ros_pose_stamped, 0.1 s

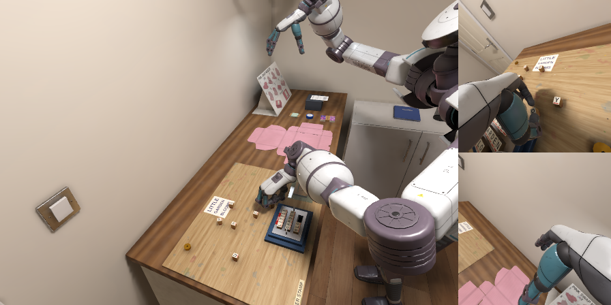R 619 -311 1375, 0 0 -100, 100 0 0, 119, tips 21 -14 152, 30 130 154, 6 130 155. L 658 187 891, 0 0 -100, -84 -55 0, 9, tips 24 -37 133, 26 -79 136, 9 -54 92. Base. Camera 642 915 1644, 19 -81 -56, -98 -18 -8
right_pose: {position: {x: 0.6194, y: -0.3110, z: 1.3754}, orientation: {x: 0.707, y: 0.707, z: 0.001, w: 0.001}}
right_gripper: {position: 0.1190}
right_thumb: {thumb_x: 0.0213, thumb_y: -0.0136, thumb_z: 0.1519}
right_index: {index_x: 0.0300, index_y: 0.1296, index_z: 0.1536}
right_middle: {middle_x: 0.0057, middle_y: 0.1302, middle_z: 0.1545}
left_pose: {position: {x: 0.6578, y: 0.1865, z: 0.8905}, orientation: {x: -0.880, y: 0.475, z: 0.000, w: 0.001}}
left_gripper: {position: 0.0092}
left_thumb: {thumb_x: 0.0239, thumb_y: -0.0370, thumb_z: 0.1334}
left_index: {index_x: 0.0259, index_y: -0.0793, index_z: 0.1358}
left_middle: {middle_x: 0.0088, middle_y: -0.0539, middle_z: 0.0925}
base: {forward: 0.0000, left: 0.0000, turn_left: 0.000}

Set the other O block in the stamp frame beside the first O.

right_pose: {position: {x: 0.6197, y: -0.3109, z: 1.3752}, orientation: {x: 0.707, y: 0.707, z: 0.001, w: 0.001}}
left_pose: {position: {x: 0.6580, y: 0.1867, z: 0.8905}, orientation: {x: -0.880, y: 0.475, z: -0.001, w: 0.001}}
left_gripper: {position: 0.0056}
left_thumb: {thumb_x: 0.0239, thumb_y: -0.0410, thumb_z: 0.1334}
left_index: {index_x: 0.0259, index_y: -0.0753, index_z: 0.1358}
left_middle: {middle_x: 0.0088, middle_y: -0.0540, middle_z: 0.0926}
base: {forward: -0.0001, left: 0.0001, turn_left: 0.000}
